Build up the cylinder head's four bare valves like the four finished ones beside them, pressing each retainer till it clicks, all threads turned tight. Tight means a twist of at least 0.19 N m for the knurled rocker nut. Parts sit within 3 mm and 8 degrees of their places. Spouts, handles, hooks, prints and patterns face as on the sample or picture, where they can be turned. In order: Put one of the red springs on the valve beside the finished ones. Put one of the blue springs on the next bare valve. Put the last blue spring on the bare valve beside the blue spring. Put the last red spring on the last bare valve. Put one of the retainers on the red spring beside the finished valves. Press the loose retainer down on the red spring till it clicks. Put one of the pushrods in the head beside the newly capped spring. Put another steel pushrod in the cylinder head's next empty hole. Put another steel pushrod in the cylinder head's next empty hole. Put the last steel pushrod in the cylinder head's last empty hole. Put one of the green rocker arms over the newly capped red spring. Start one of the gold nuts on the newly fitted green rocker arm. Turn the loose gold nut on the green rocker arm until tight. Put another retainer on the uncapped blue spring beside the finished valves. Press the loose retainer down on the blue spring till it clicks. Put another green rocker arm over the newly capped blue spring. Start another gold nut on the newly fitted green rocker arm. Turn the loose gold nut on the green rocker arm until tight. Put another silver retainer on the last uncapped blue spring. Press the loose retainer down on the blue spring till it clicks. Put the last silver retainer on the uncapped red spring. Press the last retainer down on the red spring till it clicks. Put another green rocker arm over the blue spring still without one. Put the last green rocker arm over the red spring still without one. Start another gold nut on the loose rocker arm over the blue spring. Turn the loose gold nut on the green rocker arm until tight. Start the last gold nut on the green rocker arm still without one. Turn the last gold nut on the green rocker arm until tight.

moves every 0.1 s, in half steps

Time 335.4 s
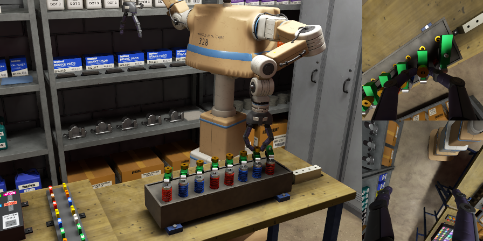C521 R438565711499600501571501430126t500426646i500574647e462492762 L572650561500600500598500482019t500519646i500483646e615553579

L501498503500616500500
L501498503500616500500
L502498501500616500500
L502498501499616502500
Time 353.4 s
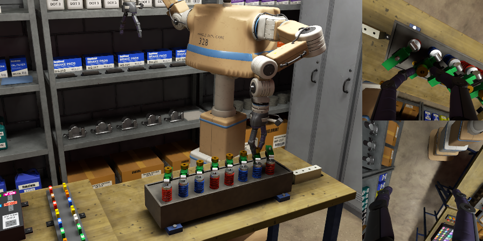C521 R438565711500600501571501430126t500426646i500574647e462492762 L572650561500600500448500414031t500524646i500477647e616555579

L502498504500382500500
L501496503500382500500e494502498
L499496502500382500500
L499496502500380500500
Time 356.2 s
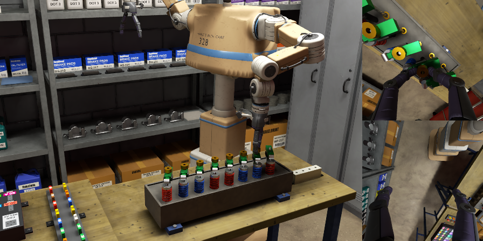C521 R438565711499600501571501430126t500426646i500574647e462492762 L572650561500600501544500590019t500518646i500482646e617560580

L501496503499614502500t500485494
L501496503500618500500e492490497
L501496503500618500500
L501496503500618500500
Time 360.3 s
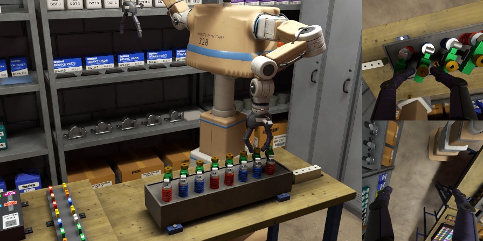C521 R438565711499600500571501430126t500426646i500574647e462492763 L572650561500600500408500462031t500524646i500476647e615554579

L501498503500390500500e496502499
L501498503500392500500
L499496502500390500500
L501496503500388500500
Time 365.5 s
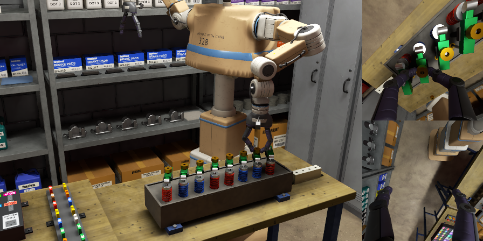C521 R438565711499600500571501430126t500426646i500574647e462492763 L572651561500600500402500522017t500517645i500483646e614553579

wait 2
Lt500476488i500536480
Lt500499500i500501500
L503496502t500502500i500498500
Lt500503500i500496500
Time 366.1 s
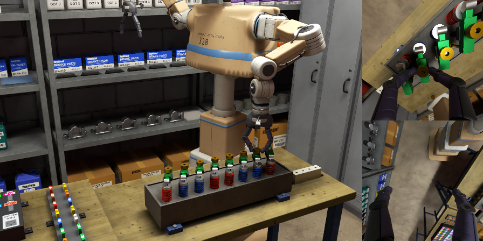C521 R438565711499600500571501430126t500426646i500574647e462492763 L572651561500600500403500522023t500520646i500481646e615553579

L501498503t500505500i500494500
Lt500506500i500494500
hold
Lt500502500
L501496503
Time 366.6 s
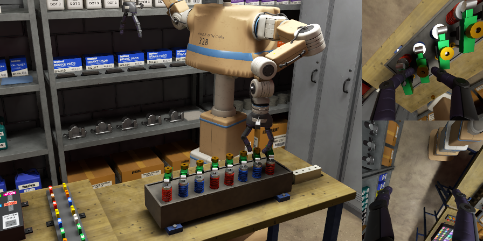C521 R438565711499600500571501430126t500426646i500574647e462492763 L572651561500600500403500523035t500526646i500474646e614553579

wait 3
L501494503
L501490503
L503484507500496500500
L501474516500488500500e506482499
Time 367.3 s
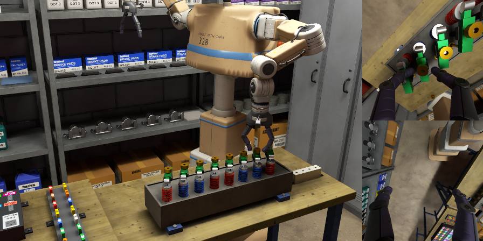C521 R438565711499600501571501430126t500426646i500574647e462492763 L572649562500600500402500522035t500526646i500474646e615552579

L502474533500474500500
L503486556500454500500
L504504571500440500500
L503518580500432500500
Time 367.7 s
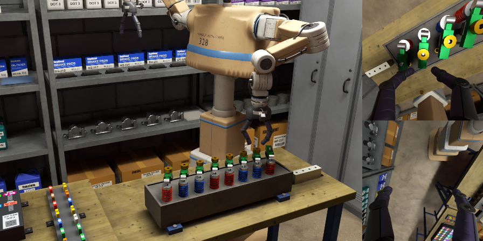C521 R438565711500600500571501430126t500426646i500574647e462492762 L572647572500600500400500492035t500526646i500474646e619551580

L505528581500430500500
L503534580500430500500
L505538581502430501500
L505538581502432501500
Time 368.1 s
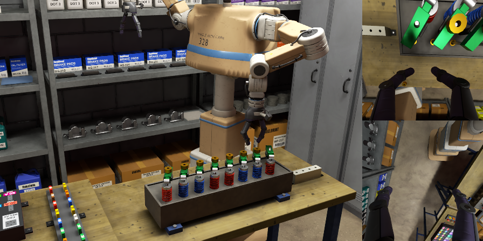C521 R438565711500600500571501430126t500426646i500574647e462492762 L573655588500600500417500444035t500526646i500474646e618557580

L504540578500432500500e471530497
L504542576500434500500e465534498
L504544578502432501500e464542502
L503546580502432501500
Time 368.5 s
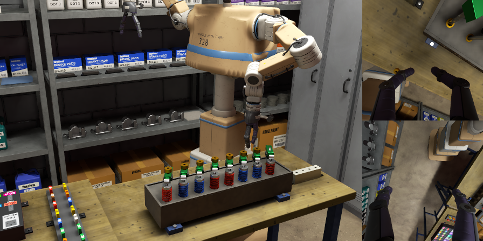C521 R438565711500600500571501430126t500426646i500574647e462492762 L574664605500600500454500411035t500526646i500474646e611565580

L504546576500434500500
L504546576500434500500
L504548576500434500500
L505548574500434500500
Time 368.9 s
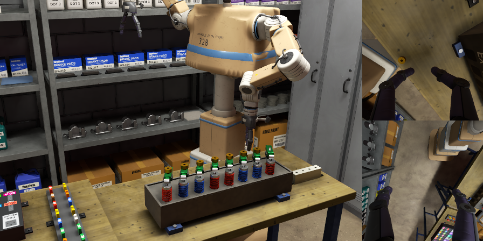C521 R438565711500600500571501430126t500426646i500574647e462492762 L574675621501600500501500400035t500526646i500474646e602578583

L504548571499438502500
L504544561499446502500
L504538551502456501500e483544527
L504530537502468501500
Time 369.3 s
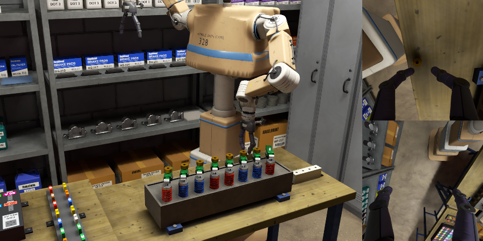C521 R438565711500600500571501430126t500426646i500574647e462492762 L575685634500600500541500409035t500526646i500474646e597591589

L502518521500482500500
L503508509500492500500
hold
L502498501
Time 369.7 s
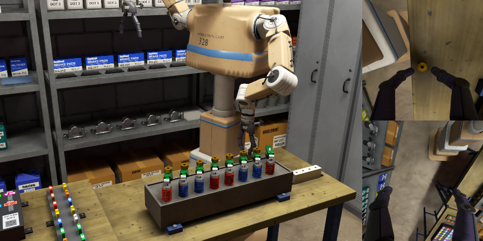C521 R438566711500600500571501430126t500426646i500574647e462492762 L575688637500600500548500412035t500526646i500474646e597593591

hold
L500504500
L500520500
L501528503
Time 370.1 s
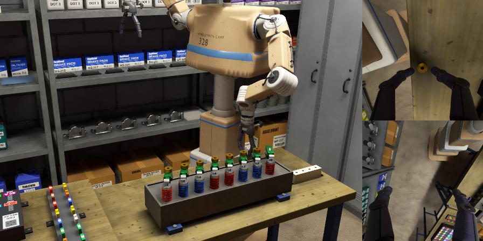C521 R438566711500600500571501430126t500426646i500574647e462492762 L575691637501600500548500412035t500526646i500474646e597594592

L501528503499500502500
L502518501
hold
L502500501
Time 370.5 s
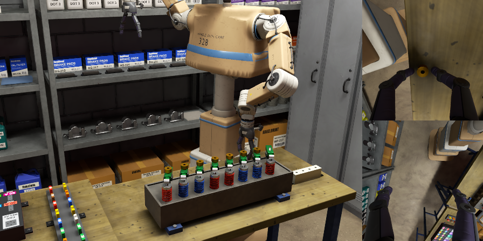C521 R438565711500600500571501430126t500426646i500574647e462492762 L575694637500600500548500412035t500526646i500474646e598596593

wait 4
L503498499
hold
hold
hold
Lt500496500i500504500
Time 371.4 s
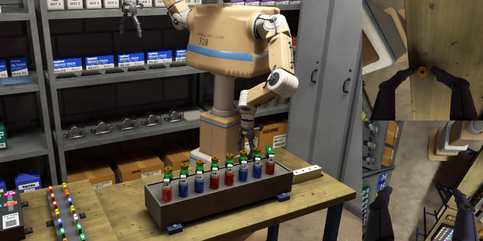C521 R438566711500600500571501430126t500426646i500574647e462492762 L575694637500600500548500412035t500526646i500474646e598596593

hold
Lt500496500i500504500
Lt500496500i500504500
Lt500496500i500504500
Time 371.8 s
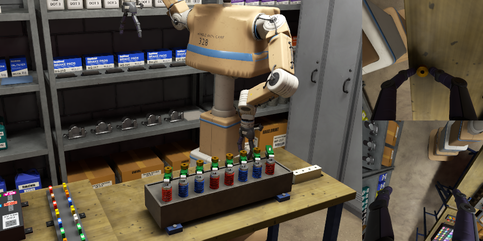C521 R438566711500600500571501430126t500426646i500574647e462492762 L575694637500600500548500412026t500521646i500479646e598596593

Lt500496500i500504500
Lt500501500i500500501
Lt500493497i500511496
Lt500485494i500523490
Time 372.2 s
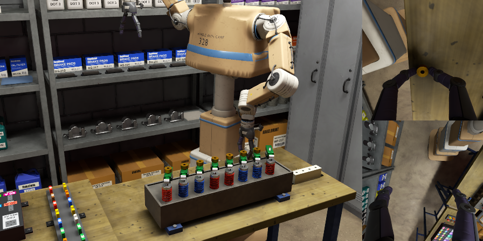C521 R438566711500600500571501430126t500426646i500574647e462492762 L575694637500600500548500412020t500519645i500482646e598596593

Lt500479491i500530485
L504486498500496500500
L504464491500490500500t500480491i500529486
L504442476500476500500
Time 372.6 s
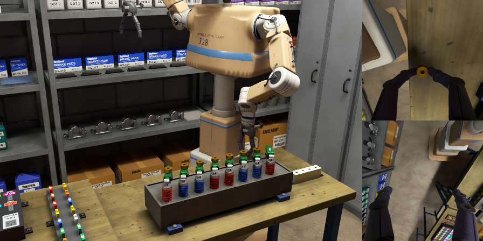C521 R438566711500600500571501430126t500426646i500574647e462492762 L576689635500600500553500415019t500518645i500482646e599594592

L507428458500460500500e520450468
L510426444500446500500e532438464
L513428436500438500500e543434466
L512434433500436500500
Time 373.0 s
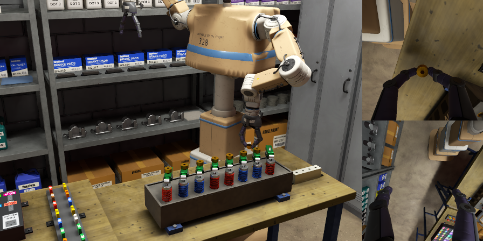C521 R438566711500600500571501430126t500426646i500574647e462492762 L577674623499600500582501443019t500517645i500482646e606582585

L512438433501434498500
L510442432501432498500
L510444432500432500500
L512446430498432499500
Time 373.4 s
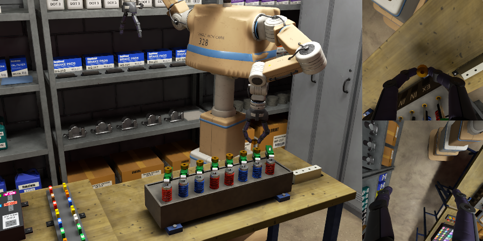C521 R438565711500600500571501430126t500426646i500574647e462492762 L580662608500600500599500490019t500517645i500482646e619570582

L512450430498432499500
L513452429500432500500
L513454429500430500500
L511456427500430500500
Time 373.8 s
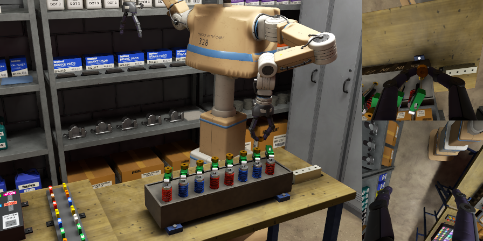C521 R438565711500600500571501430126t500426646i500574647e462492762 L582652592500600500592500540019t500517645i500482646e629561584

L510460429500430500500
L511462427498430499500
L513466429498430499500e503480499
L511474435498436499500
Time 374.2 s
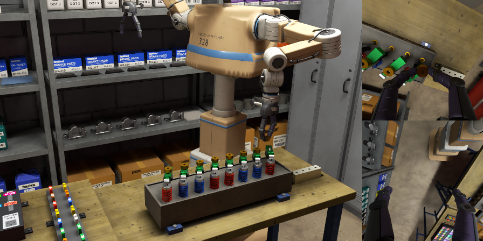C521 R438565711499600500571501430126t500426646i500574647e462492762 L584645576500600500559500581018t500517645i500482646e632557585

L508484442500444500500
L507498458500458500500
L505510472498470499500
L503512485497484501500
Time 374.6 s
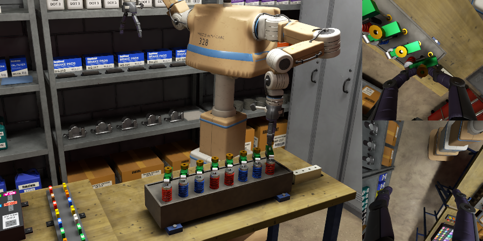C521 R438565711499600501571501430126t500426646i500574647e462492762 L585646568500600501534499594018t500517645i500482646e631556584

L502506497497494501500
hold
hold
hold
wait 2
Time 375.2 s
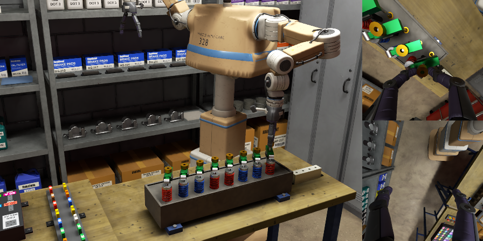C521 R438565711499600500571501430126t500426646i500574647e462492762 L586647567500600500533500594018t500517645i500482646e632557584

L498496503
hold
hold
hold
L501500503
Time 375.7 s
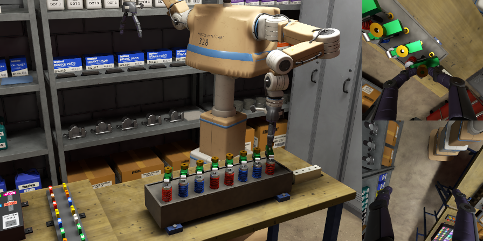C521 R438565711499600501571501430126t500426646i500574647e462492762 L585647567500600500533500594018t500517645i500482646e631557584

L502506504
L502512504
L501512503
L501506503
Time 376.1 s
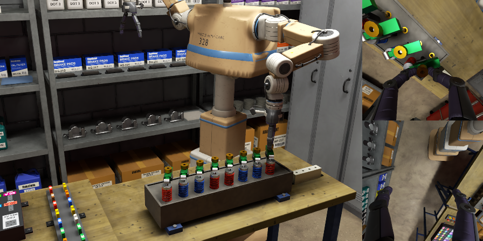C521 R438565711499600500571501430126t500426646i500574647e462492762 L585649568500600500533500594018t500518645i500483646e631558584

hold
hold
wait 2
L502498501500532500500t500481492i500528487
L501498503500568500500t500483493i500526488
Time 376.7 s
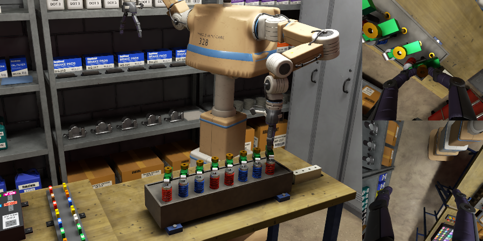C521 R438565711500600500571501430126t500426646i500574647e462492762 L585649568500600500541500591018t500518645i500483646e631558584

L501498503500594500500t500484493i500524489
L502498501500604500500t500484494i500523490
L502498501500610500500t500485494e493492495
L501498503500608500500i500522491
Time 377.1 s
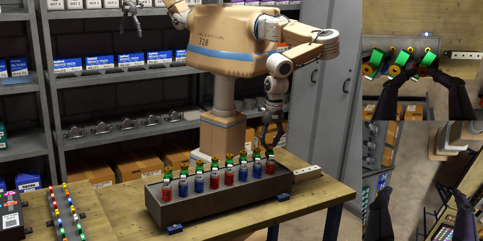C521 R438565711499600500571501430126t500426646i500574647e462493762 L585649568500600500591500541019t500518645i500482646e631557584

L501498503500612500500
L500498500500614500500t500486494i500521491
L500498500500612500500
L501498503500610500500
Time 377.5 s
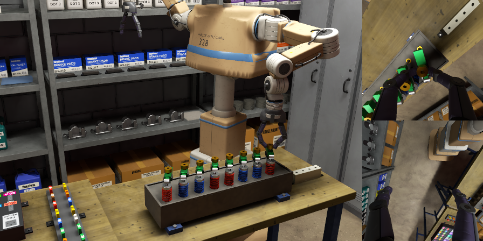C521 R438565711499600500571501430126t500426646i500574647e463493762 L585649568500600501592500460019t500518645i500482646e630557584

L501498503499610502500
L499498502499612502500e495490497
L499498502498612499500
L501498503498610499500
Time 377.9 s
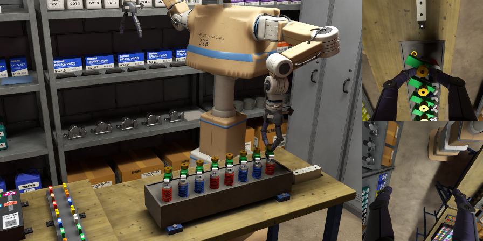C521 R438565711499600500571501430126t500426646i500574647e463493762 L585650568500600500535500406019t500518645i500482646e630555584

L501498503500614500500t500486495
L499496502500610500500
L499496502500612500500
L501496503500610500500
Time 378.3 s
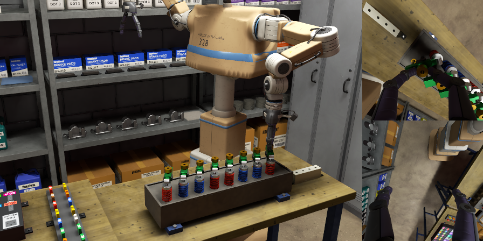C521 R438565711499600501571501430126t500426646i500574647e463493762 L585649568500600500454500411019t500518645i500482646e630555583

L501496503499610502500
L501498503499610502500e497492498
L501498503500610500500
L501496503500610500500
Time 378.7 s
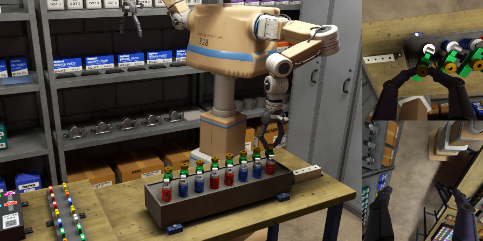C521 R438565711499600501571501430126t500426646i500574647e462492762 L585650568500600500404500472019t500518645i500482646e629554583

L501496503500612500500
L501498503500612500500
L501498503500610500500
L501496503500604500500
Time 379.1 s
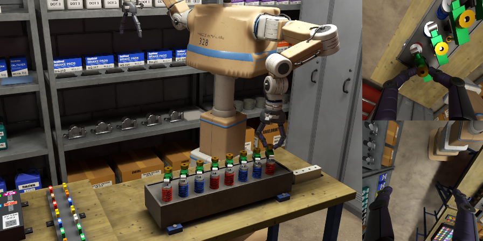C521 R438565711499600501571501430126t500426646i500574647e462492762 L585650568500600500414500551019t500518645i500482646e629554583

L501496503499580502500e497492498
L501498503499554502500
L501498503500542500500
L501496503500538500500
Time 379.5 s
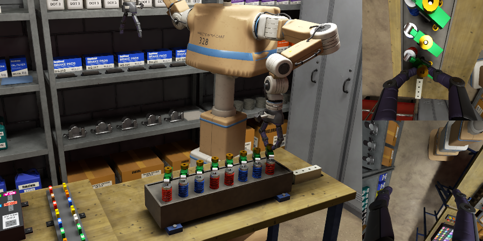C521 R438565711499600501571501430126t500426646i500574647e462492762 L585650568500600500444500583019t500518645i500482646e629553583

Re498502496 L499498502500538500500e491490496
Re498504496 L501498503500534500500e483472493
L501496503500518500500
hold
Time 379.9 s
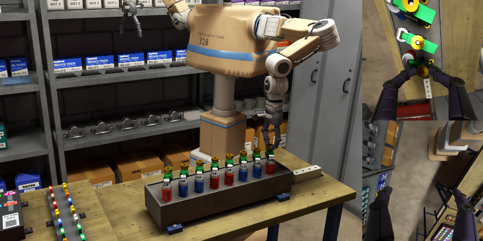C521 R438565711499600500571501430126t500426646i500574647e462492762 L585650568500600500467500594019t500518645i500482646e627549583

hold
Lt500487495i500518493
L502498501498496499500t500494498i500509497
L502498501498482499500t500501500i500499500
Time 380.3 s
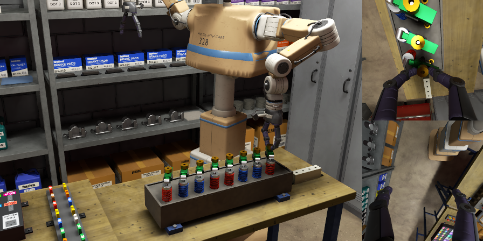C521 R438565711499600500571501430126t500426646i500574647e462492762 L585650568500600500465500594020t500519646i500482646e627549583

L501498503500464500500t500502500i500497500e503514499
L501498503500432500500t500503500i500496500
L502498501500400500500
L502496501500384500500i500499500
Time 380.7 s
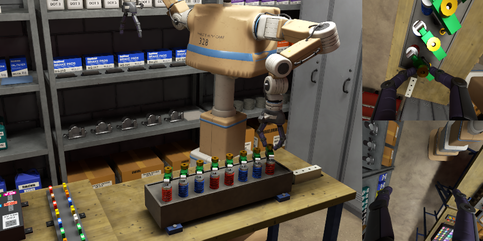C521 R438565711499600501571501430126t500426646i500574647e462493762 L585650567500600500419500559027t500522646i500478646e628551583

L501496503498382499500t500501500i500499500
L502498504498382499500t500502500
L499498504499380502500
L501498503500380500500i500499500
